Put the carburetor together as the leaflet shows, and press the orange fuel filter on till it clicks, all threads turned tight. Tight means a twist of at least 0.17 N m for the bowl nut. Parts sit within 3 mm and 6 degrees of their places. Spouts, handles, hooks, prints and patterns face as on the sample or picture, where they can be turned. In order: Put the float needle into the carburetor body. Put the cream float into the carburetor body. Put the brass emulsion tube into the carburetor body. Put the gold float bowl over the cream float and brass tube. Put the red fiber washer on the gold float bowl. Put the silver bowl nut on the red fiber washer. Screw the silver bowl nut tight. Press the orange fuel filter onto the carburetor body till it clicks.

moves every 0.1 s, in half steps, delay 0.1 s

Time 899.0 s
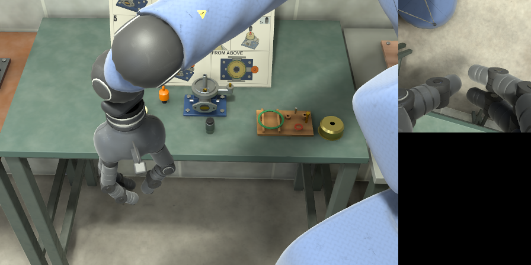C548 R468689385500600500403500474006t500485676i515514678m485514678e560592445

hold
hold
hold
hold
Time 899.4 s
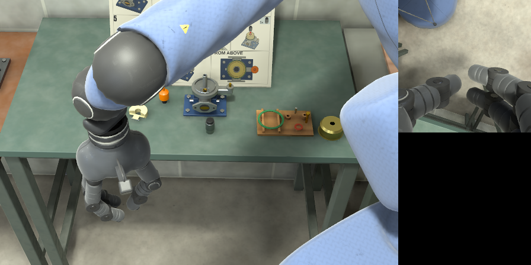C548 R465689380500600500404500471006t500485676i515514678m485514678e554592442

hold
hold
hold
hold
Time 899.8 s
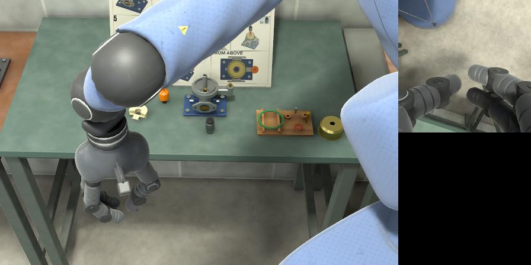C548 R464689379500600500404500471006t500485676i515514678m485514678e554592441

hold
hold
R513498515500498500500e527486507
R530500538498496501500e560468511
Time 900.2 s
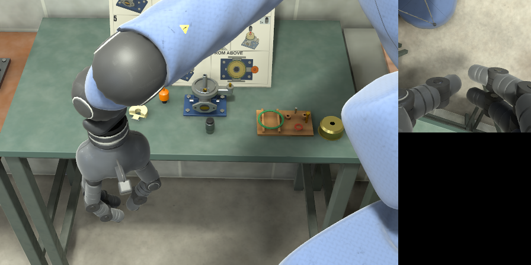C548 R464689380500600500404500471006t500485676i515514678m485514678e556591442

R548498564497494502500e594456518
R561496582495492503500e605470540
R569496593495492503500e608494561
R570498597495492503500e606512572
